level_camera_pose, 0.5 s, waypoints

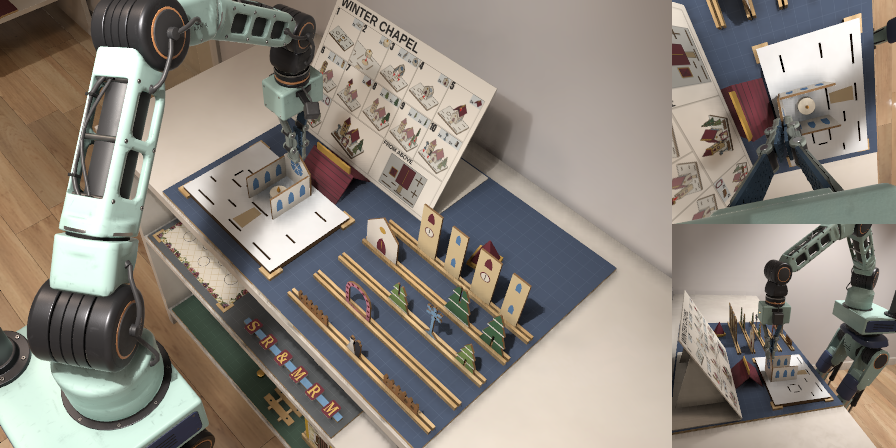R -78 973 992, 0 100 -1, -75 -1 -66, 3. Base. Camera 1914, 0 77 64, 100 0 0
R480743498500600499425499434003 B500500500

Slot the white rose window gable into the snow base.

R480743498500600499425499434018
